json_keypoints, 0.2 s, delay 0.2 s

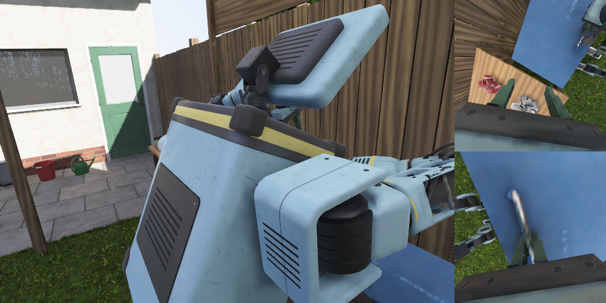R 349 -18 264, 18 0 -98, 98 -1 18, 12. L 417 216 555, 34 0 -94, -93 -16 -34, 61. Base. Camera -224 -472 776, 45 85 -28, 87 -48 -6
{"right": {"points": [326.6, -17.8, 381.9, 333.1, -18.1, 261.1, 364.3, -18.3, 266.9]}, "left": {"points": [376.4, 215.8, 668.1, 379.8, 209.1, 541.7, 454.9, 222.5, 568.9]}, "base": [0.0, 0.0, 0.000]}

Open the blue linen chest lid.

{"right": {"points": [340.5, -17.1, 410.4, 348.5, -18.2, 290.3, 368.7, -18.3, 293.4]}, "left": {"points": [376.2, 215.4, 667.9, 379.7, 208.8, 541.5, 454.7, 222.2, 568.7]}}
